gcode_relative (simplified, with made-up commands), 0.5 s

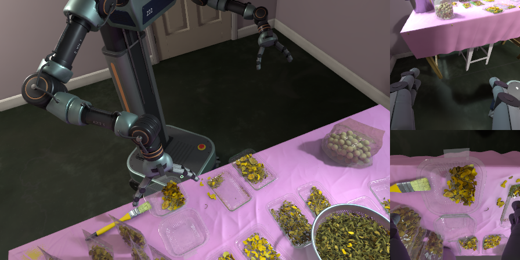R 404 -508 810, 21 -15 -97, 58 81 0, 126, tips 0 -101 127, 12 100 130, -12 100 130. L 477 314 793, 53 -60 -60, -80 -58 -13, 126, tips 0 75 145, 12 -74 147, -12 -74 147. Camera 805 -894 1613, -40 58 -71, 87 47 -10

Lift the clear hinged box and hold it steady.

T1 G91 G1 X-2.3 Y-2.3 Z-19.3
T1 M100 (thumb) 0.0 12.1 8.9
T1 M100 (index) 0.0 -13.0 8.3
T1 M100 (middle) 0.0 -12.0 8.2
